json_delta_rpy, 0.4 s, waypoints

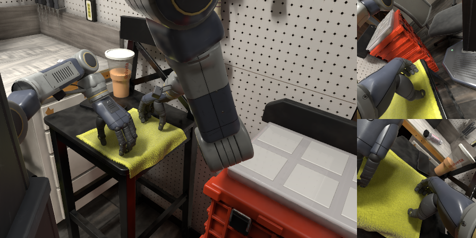R 485 -222 760, 0 0 -100, 69 72 0, 55, tips 15 12 125, 21 82 126, 4 82 125, -12 83 122, -28 85 109. L 359 -105 761, 0 0 -100, 63 78 0, 56, tips 15 -11 124, 21 -82 125, 4 -82 125, -13 -83 122, -28 -85 109. Camera -291 -172 1249, 84 -15 -52, -13 -99 7

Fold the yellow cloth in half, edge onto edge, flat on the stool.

{"right": {"position": {"x": -0.2, "y": -0.4, "z": -7.5}, "rotation": {"roll": 0.0, "pitch": -0.1, "yaw": 0.0}, "grip": 0.58, "thumb": {"thumb_x": 0.2, "thumb_y": -0.2, "thumb_z": 0.1}, "index": {"index_x": 0.0, "index_y": 0.9, "index_z": 0.0}, "middle": {"middle_x": 0.0, "middle_y": 0.8, "middle_z": -0.1}, "ring": {"ring_x": -0.1, "ring_y": 0.4, "ring_z": 0.0}, "little": {"little_x": 0.0, "little_y": 0.1, "little_z": 0.0}}, "left": {"position": {"x": -0.5, "y": 0.4, "z": -7.4}, "thumb": {"thumb_x": 0.2, "thumb_y": 0.5, "thumb_z": -0.1}, "index": {"index_x": 0.0, "index_y": -0.2, "index_z": 0.0}, "middle": {"middle_x": -0.1, "middle_y": -0.7, "middle_z": -0.3}, "ring": {"ring_x": 0.0, "ring_y": 0.2, "ring_z": 0.0}}}
